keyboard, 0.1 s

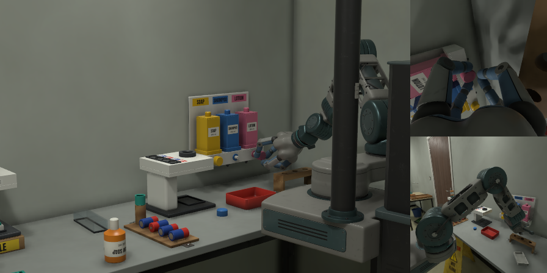R 200 438 2110, -61 53 59, -37 46 -80, 20, tips 0 -30 156, 9 0 151, 0 9 151, -31 0 157. Base. Camera 528, 0 16 99, 100 1 0

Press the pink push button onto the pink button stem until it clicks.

> x15 ring 0 1 1
